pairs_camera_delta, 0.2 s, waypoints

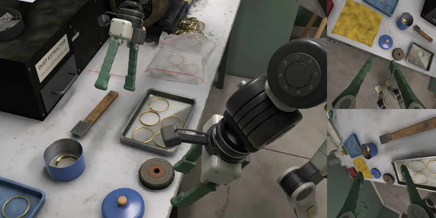R -121 -61 922, -22 97 14, 43 -3 90, 118. L 36 136 655, -38 53 76, 10 -79 60, 52. Camera 751, 1 -73 -68

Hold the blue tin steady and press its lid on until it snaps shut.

R: position x=-23 y=+25 z=-2 rotation rx=-0.9 ry=-22.9 rz=+1.8 | L: position x=-22 y=+9 z=+26 rotation rx=+0.0 ry=-0.1 rz=+7.4
